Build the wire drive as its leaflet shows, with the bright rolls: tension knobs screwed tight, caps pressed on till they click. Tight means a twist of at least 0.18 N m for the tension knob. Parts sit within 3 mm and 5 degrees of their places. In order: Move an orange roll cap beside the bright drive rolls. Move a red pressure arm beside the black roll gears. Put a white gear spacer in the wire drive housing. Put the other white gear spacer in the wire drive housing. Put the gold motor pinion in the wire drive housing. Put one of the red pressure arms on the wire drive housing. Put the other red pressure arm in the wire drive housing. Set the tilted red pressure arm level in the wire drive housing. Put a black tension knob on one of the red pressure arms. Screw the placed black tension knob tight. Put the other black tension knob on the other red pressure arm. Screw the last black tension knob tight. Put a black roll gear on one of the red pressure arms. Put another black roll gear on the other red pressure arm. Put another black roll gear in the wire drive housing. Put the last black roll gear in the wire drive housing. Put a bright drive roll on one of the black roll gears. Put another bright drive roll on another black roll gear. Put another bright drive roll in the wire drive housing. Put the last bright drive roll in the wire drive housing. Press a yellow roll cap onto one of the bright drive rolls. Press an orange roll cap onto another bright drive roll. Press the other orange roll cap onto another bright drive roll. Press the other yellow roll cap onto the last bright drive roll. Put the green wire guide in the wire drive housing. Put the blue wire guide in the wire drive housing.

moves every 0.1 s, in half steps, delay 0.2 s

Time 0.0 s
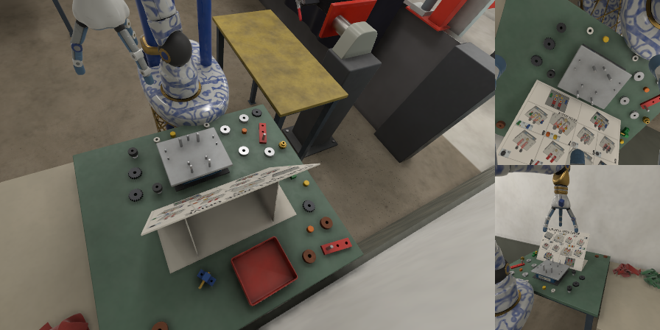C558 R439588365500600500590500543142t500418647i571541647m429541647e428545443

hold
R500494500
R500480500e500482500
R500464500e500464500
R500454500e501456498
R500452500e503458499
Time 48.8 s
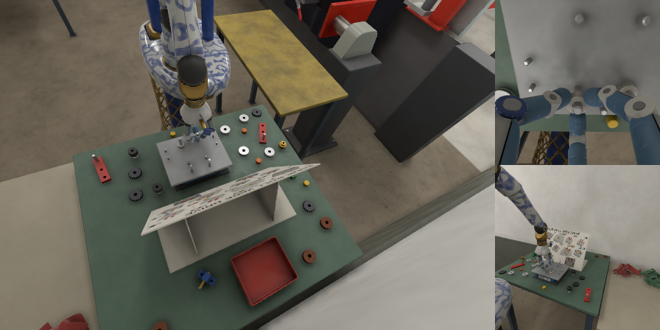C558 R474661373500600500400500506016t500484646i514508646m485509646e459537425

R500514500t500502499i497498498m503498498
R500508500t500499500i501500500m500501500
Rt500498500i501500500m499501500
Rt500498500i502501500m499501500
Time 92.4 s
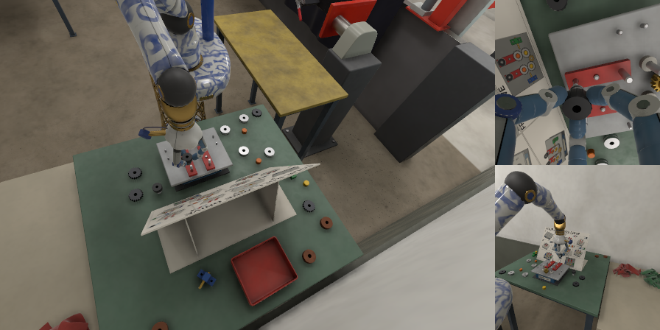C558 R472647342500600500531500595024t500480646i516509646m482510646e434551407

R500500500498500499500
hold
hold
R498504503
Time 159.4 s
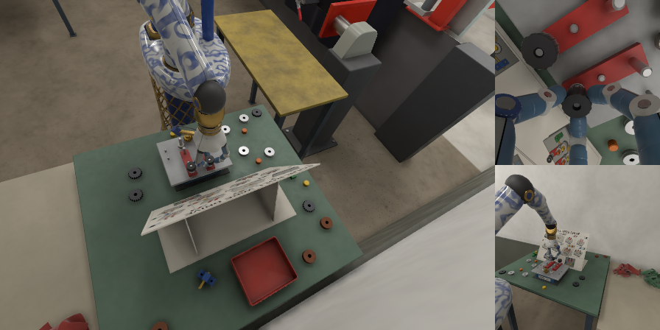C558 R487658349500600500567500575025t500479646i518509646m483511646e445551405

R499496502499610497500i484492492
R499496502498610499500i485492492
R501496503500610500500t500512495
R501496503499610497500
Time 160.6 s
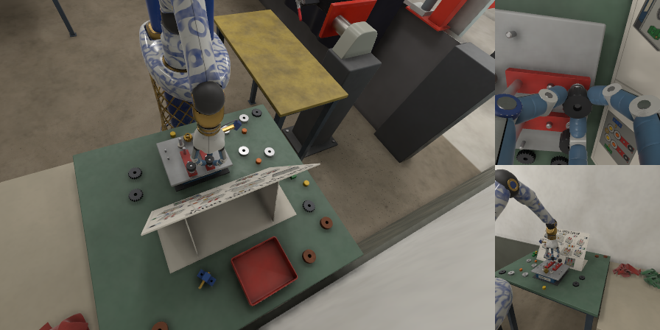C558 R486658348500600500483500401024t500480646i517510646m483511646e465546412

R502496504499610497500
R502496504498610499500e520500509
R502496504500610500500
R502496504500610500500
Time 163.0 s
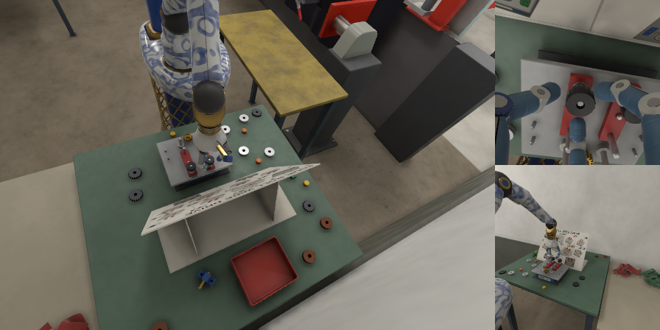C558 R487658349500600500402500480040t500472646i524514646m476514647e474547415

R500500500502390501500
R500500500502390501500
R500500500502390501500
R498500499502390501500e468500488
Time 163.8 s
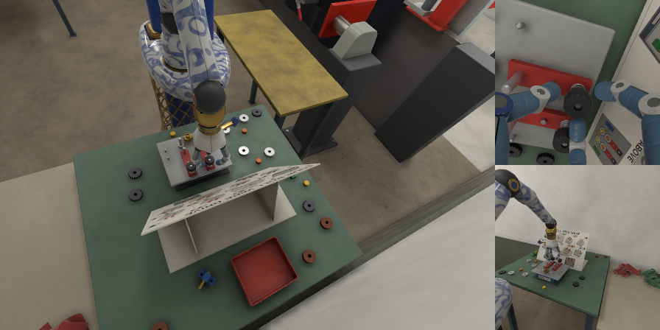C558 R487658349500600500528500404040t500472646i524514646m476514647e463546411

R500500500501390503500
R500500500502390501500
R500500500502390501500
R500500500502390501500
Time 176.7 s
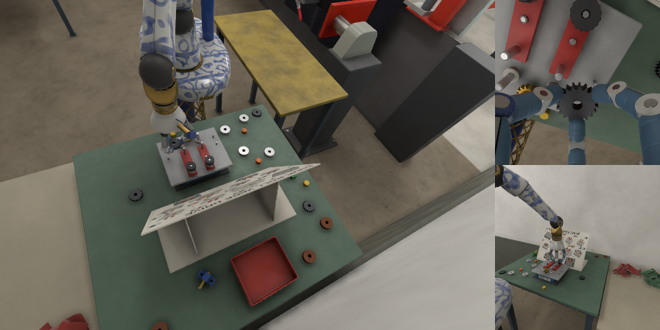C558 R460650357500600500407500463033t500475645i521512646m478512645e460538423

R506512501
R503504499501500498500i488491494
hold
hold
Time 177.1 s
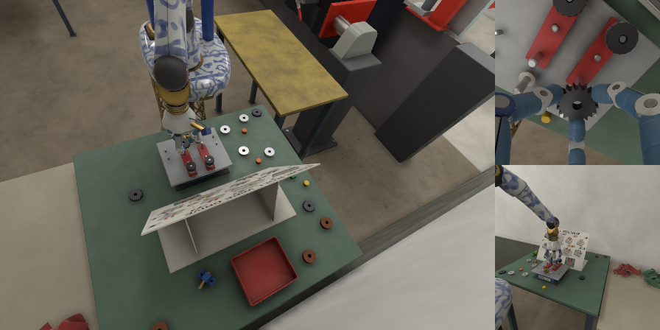C558 R465652358500600500413500451033t500475645i521512646m478512645e461538424

R498504496500502500500
R499510495500504500500
R500514496
R501516498
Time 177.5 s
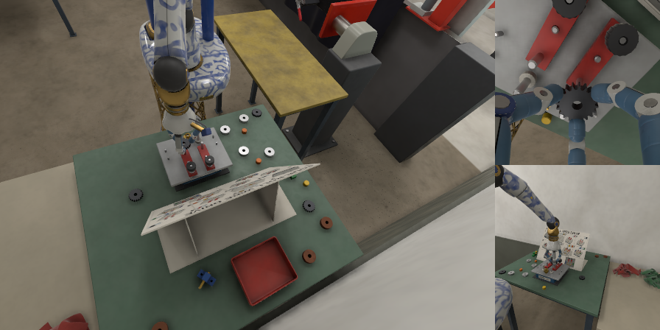C558 R465652358500600500413500452033t500475645i521512646m478512645e461539423

R500518500
R500520500
R500524500
R500524500
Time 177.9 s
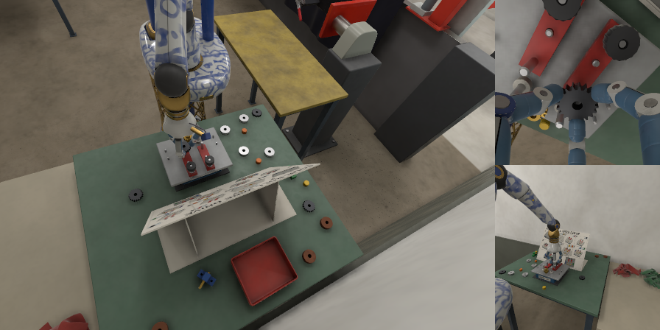C558 R465656357500600500412500453033t500475645i521512646m478512645e462540421

R500520500
R499518502t500507497i491494496m508494496
R499514502t500502499i497498499m503498499
R500508500t500499500i501500500m499500500
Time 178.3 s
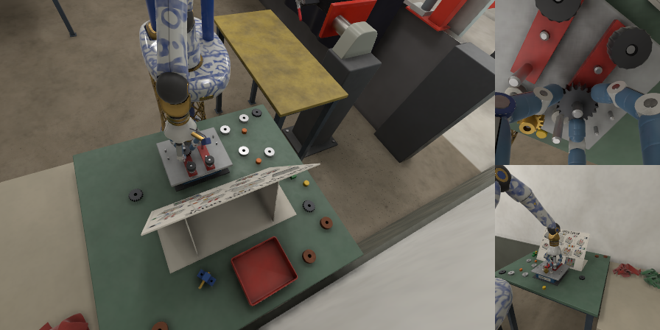C558 R465661357500600500412500453033t500475645i521512646m478512645e463542418

Rt500499500i501501500m499501500
Rt500499500i502501500m498501500
Rt500499500
Rt500499500
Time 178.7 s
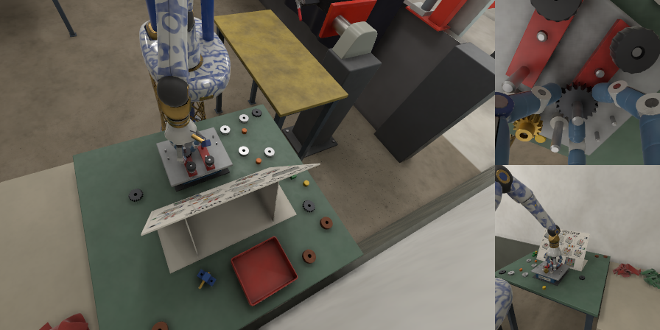C558 R465663357500600500412500453039t500473646i523513646m475513646e463543417

R500498500m501500500
R500490500m501500500
R500476500t500498500i503502500m498501500
R498456499t500495501i506503501m495503501
R495446497t500494501i506503501
R480452483i504503501
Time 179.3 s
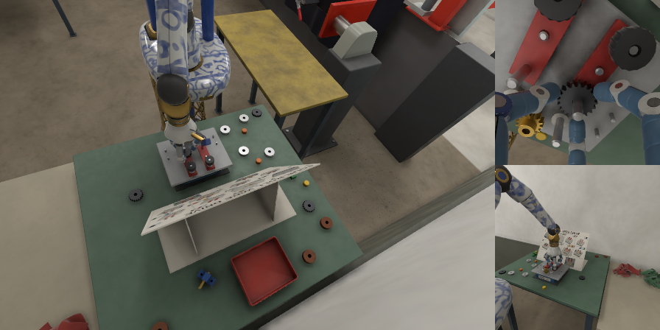C558 R465660357500600500412500453041t500471646i525514646m475514646e462541420

R462468466m498502500
R445490447e476516465
R432508435m499501500
R426522429
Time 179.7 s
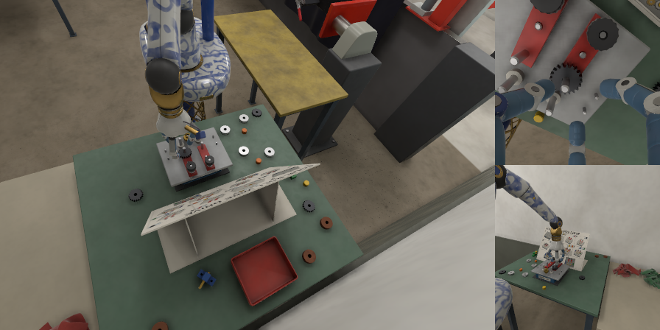C558 R461651354500600500412500453051t500466647i529517647m471516646e460540421

R425530431499500502500
R426536432
R429540435
R440542444
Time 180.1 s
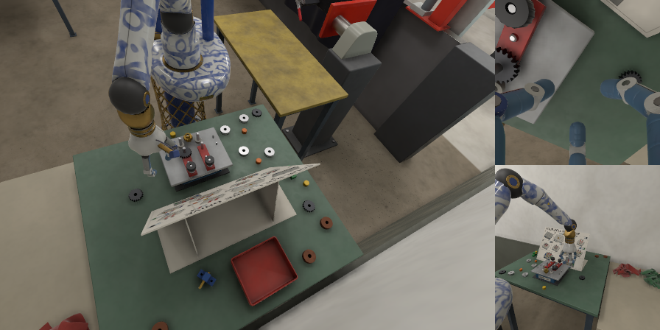C558 R446655339500600501412501453052t500466647i529517647m470517646e454548408

R453538457
R472528472
R486520485
R494510494
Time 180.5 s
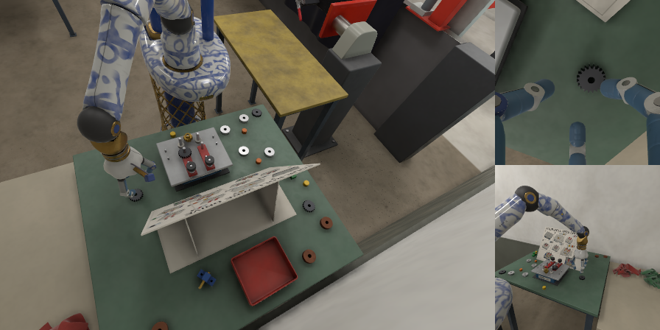C558 R433664327500600501412501453052t500466647i529517647m470517646e448560397

R498504499
hold
hold
hold
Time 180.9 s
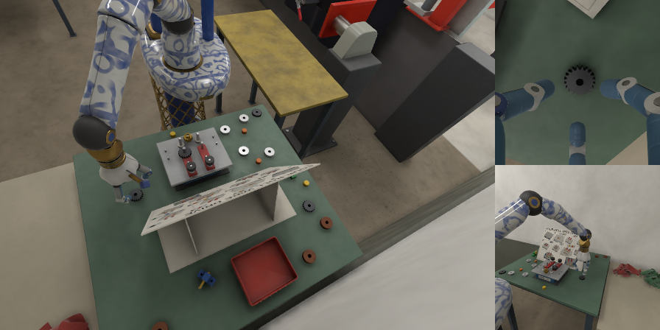C558 R431667325500600500412500453052t500466647i529517647m470517646e447562395

hold
R499512497
R499526497
R498536496
R497542498
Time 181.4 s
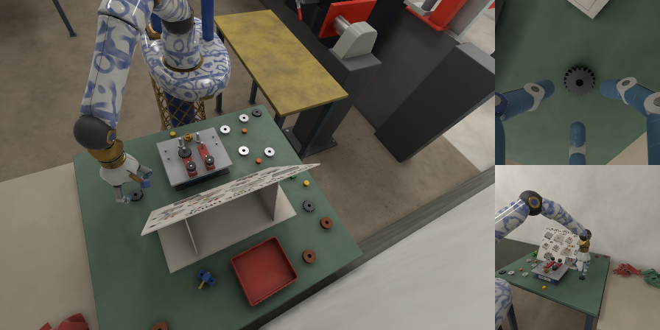C558 R431667325500600500412500453052t500466647i529517647m470517646e447563395

R498540499
R500532500t500503500i497498500m502499500
R500520500t500505500i495497500m507496500
R500514500t500505500m504498500
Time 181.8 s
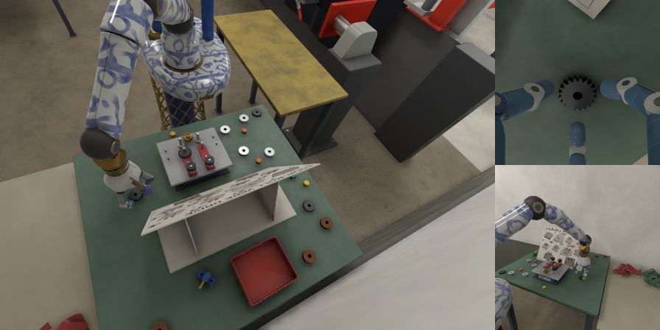C558 R430677325500600500412500453052t500466647i529517647m470517646e446568391

Rt500505500i495497500m504498500
Rt500505500i496497500m504498500
R500504500t500504499i495497498m505497499
Rt500509497i489494495m511493496
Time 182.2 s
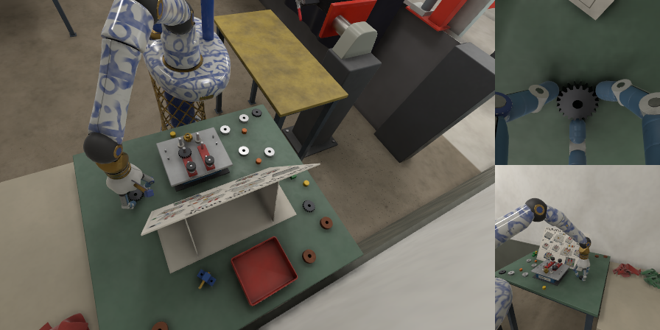C558 R430679325500600500412500453041t500471647i524514647m475514646e446569391

Rt500511496i486492494m514492494
Rt500511496i486492494m514492494
hold
hold
R500500500
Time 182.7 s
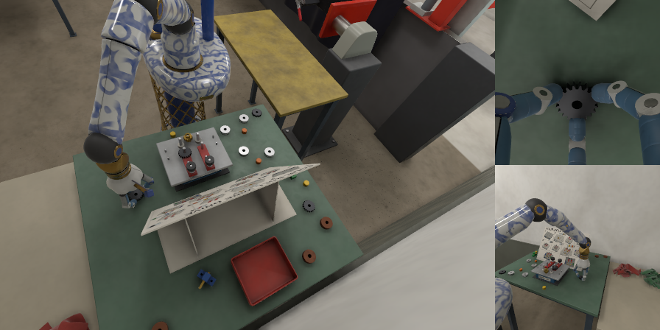C558 R430679325500600500412500453033t500475646i521512646m479512646e446569391

R500490500
R502478501
R511460509
R525444521
R543438537
R560438549500498500500
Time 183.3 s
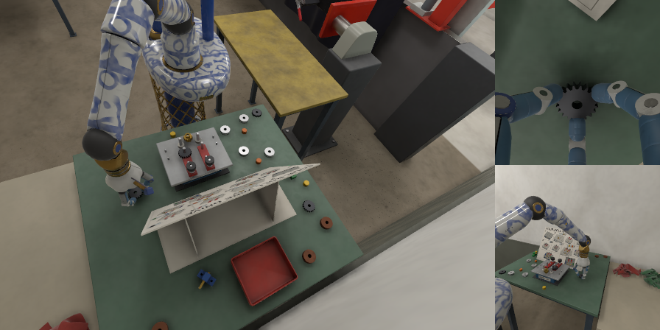C558 R431675325500600500412500453033t500475646i521512646m479512646e447566393

R569440556
R573444561502498501500
R577448563503496499500
R578452561
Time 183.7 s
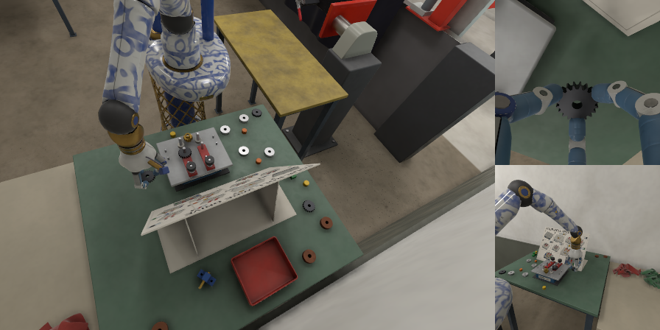C558 R443661335500600499412499452033t500475646i521512646m479512646e454552403

R578456561
R578464564502498501500
R580472565
R578484561501498498500
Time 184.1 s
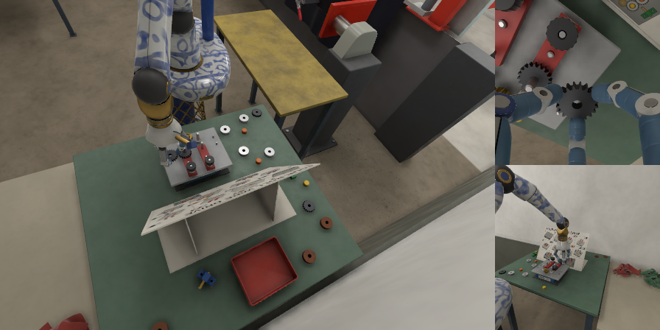C558 R462650350500600499413499450033t500475646i521512646m479512646e461540420

R566502550
R548518537503498499500
R527524521
R511522509
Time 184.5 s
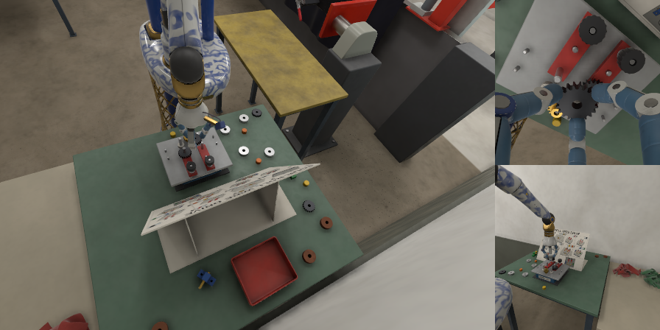C558 R477648362500600499414499449033t500475646i521512646m479512646e465537428

R502512501
hold
R499500502
hold
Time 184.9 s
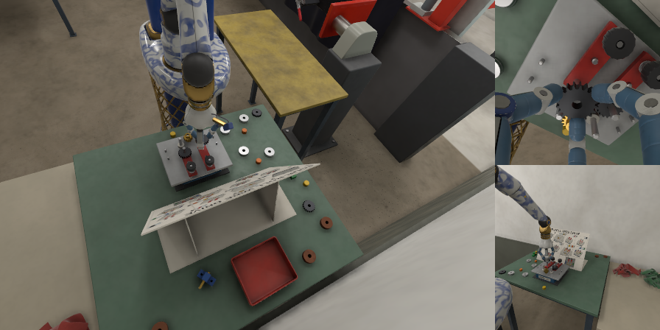C558 R479652364500600500414500449033t500475646i521512646m479512646e466537427

R500500500
R497504501
R497510501500498500500
R497512501
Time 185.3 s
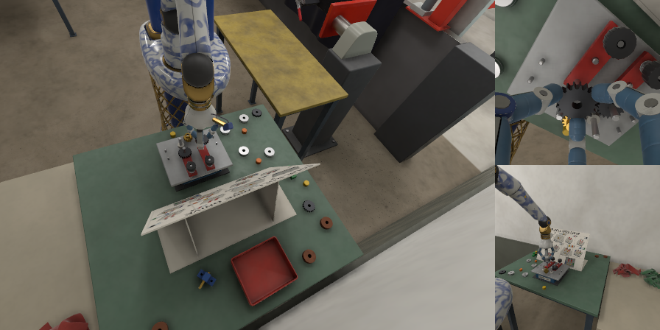C558 R479652364500600500414500449033t500475646i521512646m479512646e466537427

R500514500m514493494
R500518500
R500522500
R500524500
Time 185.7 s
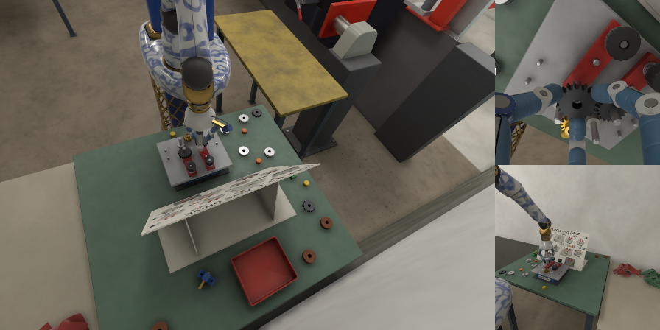C558 R479655364500600500415500448033t500475646i521512646m479512646e466539425

R500522500
R500520500498500499500
R500518500t500508497i490494496m511495495
R500514500t500503499i497498499m504498499
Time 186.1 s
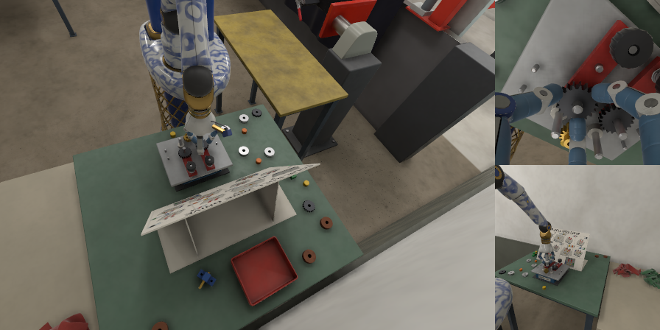C558 R479661364500600500415500448033t500475646i521512646m479512646e467540422

R500508500t500499500i500501500m499500500
Rt500499500i501501500m499500500
Rt500498500i501501500m498501500
Rt500498500i502501500m498501500
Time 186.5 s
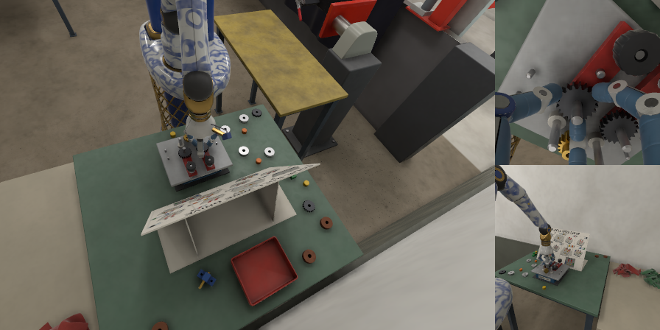C558 R479663364500600500415500448036t500474646i523512646m478513646e468541421

Rt500498500
Rt500499500i502502500
R500498500
R500488500
R502474501t500498500i503502501m497502500
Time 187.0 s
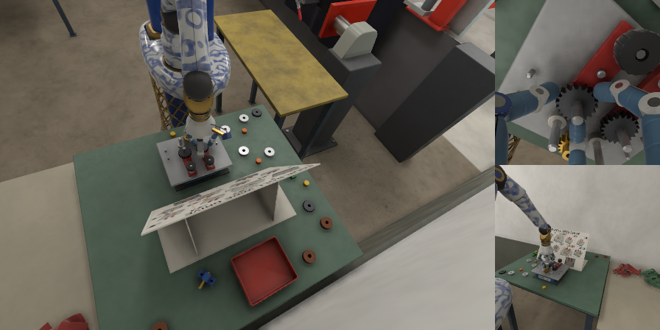C558 R479663364500600500415500448041t500471646i524514646m476514646e468541421

R502452504t500495500i505503501m495503500
R505440507
R520446525500502500500
R538462545502506501500
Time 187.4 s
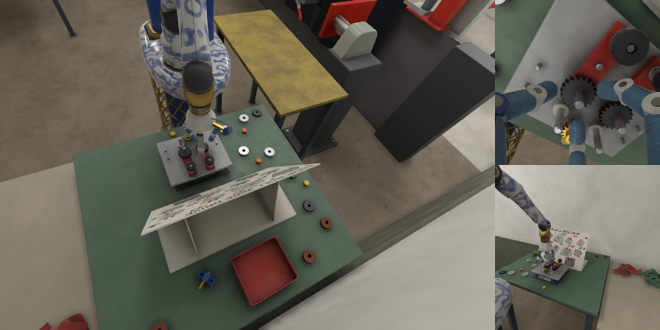C558 R479656364500600499415500448048t500468646i528516646m472516646e467539424

R556482567502508501500t500499500
R566498578500510500500
R570510582501512498500
R572518583501512498500
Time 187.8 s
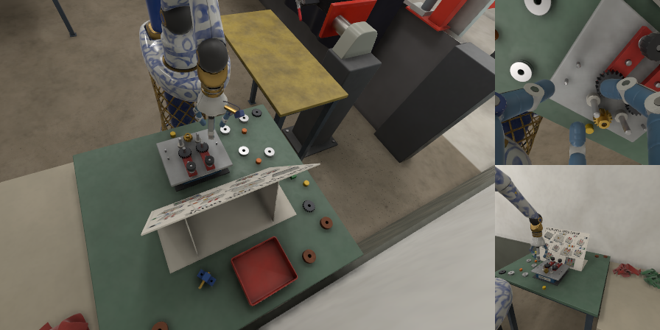C558 R490649378500600499412499453052t500466646i529517646m471517646e467533437

R572524583501512498500
R572526583501512498500
R570528582503510499500
R570532582501510498500
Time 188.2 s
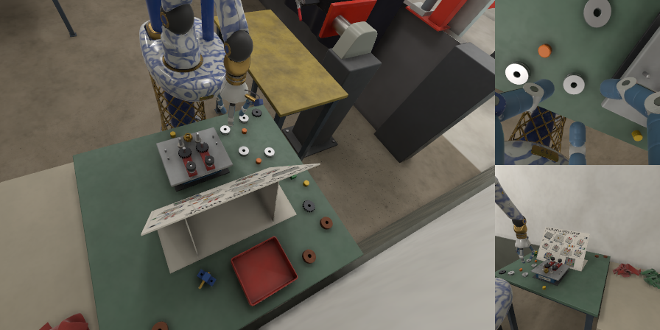C558 R504653394500600499408500460052t500466646i529517646m471517646e469532442

R568534581501512498500
R566534578501512498500
R559530569501508498500
R548524556501506498500
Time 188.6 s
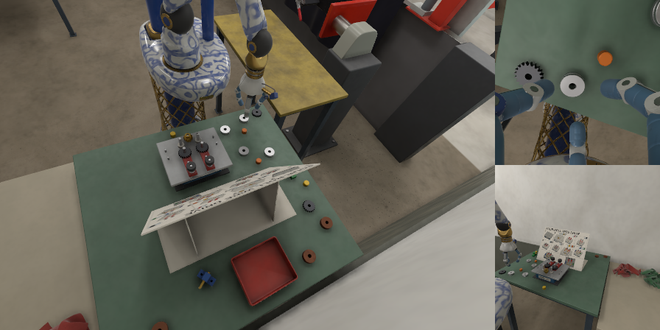C558 R519660411500600500405499468052t500466646i529517646m471517646e477534445

R532516540
R519510523
R507506511
R502502504
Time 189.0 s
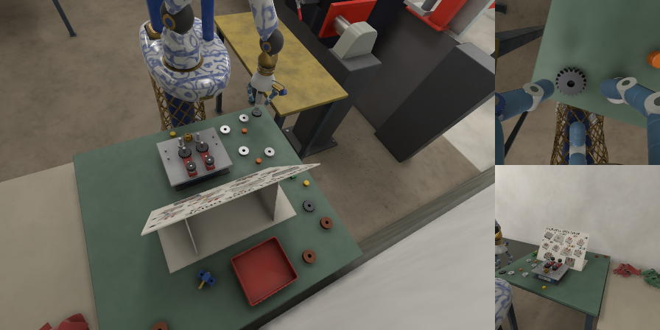C558 R529665423500600500404500472052t500466646i529517646m471517646e485537448

hold
hold
R500512500500496500500
R499526502500494500500
R499538502500494500500
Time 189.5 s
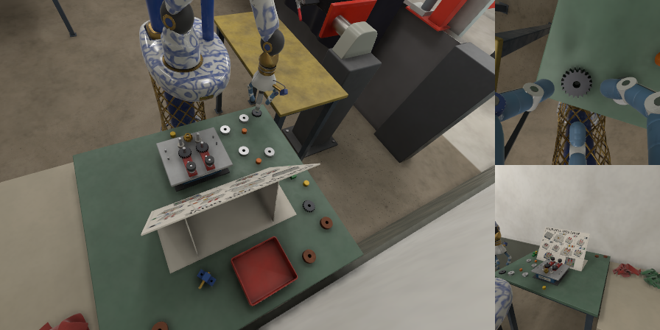C558 R529666423500600500404500472052t500466646i529517646m471517646e486537448

R498542503500494500500
R499538502
R500532500t500502500i498499500m502499500
R500522500t500507500i496498500m506496500
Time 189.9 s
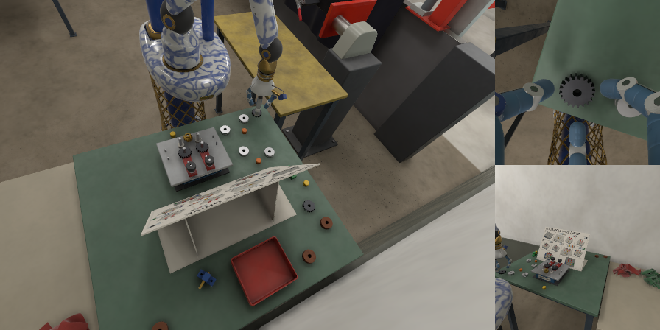C558 R529673424500600500405500467052t500466646i529517646m471517646e491540445

R500514500t500509500m504498500
Rt500504500i496498500m504498500
Rt500504500i496498500m503498500
Ri496498500
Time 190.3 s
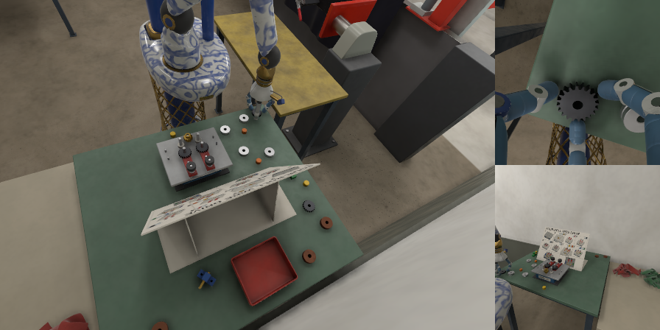C558 R529678424500600500406500467043t500472646i527516646m474515646e495543444

Ri497498500m503498500
Ri497498499m503498499
Rt500506498i492495497m508495497
Rt500511496i487492494m514492494
